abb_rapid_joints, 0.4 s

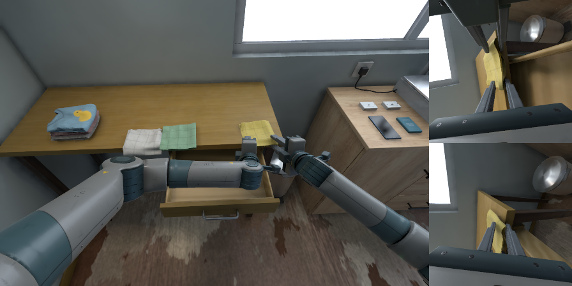R joints 15 43 -37 111 2 -42 -38, 680 -273 855, 88 17 -45, -46 0 -89, 28. L joints 55 0 -95 86 -8 -76 6, 680 -167 852, 87 -17 -46, -47 0 -88, 28. Torso joints 766. Base. Head -3 49. Camera 133 -6 1489, 66 -3 -75, -5 -100 0
T_ROB_R: MoveAbsJ [15.1,43.0,-36.7,110.6,2.2,-42.3,-37.8], vmax, fine, tool0;
T_ROB_R: g_MoveTo 28.4;
T_ROB_L: MoveAbsJ [55.3,0.4,-95.4,85.5,-7.9,-76.1,6.1], vmax, fine, tool0;
T_ROB_L: g_MoveTo 28.5;
Set_torso [766.4];
Set_base [0.0,0.0,0.0];
Set_head [-2.9,48.7];

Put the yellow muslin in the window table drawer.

T_ROB_R: MoveAbsJ [14.5,43.3,-36.6,111.4,2.0,-42.8,-37.7], vmax, fine, tool0;
T_ROB_R: g_MoveTo 13.4;
T_ROB_L: MoveAbsJ [55.2,0.5,-95.4,86.5,-8.2,-77.0,5.8], vmax, fine, tool0;
T_ROB_L: g_MoveTo 13.5;
Set_base [-0.1,0.0,0.0];
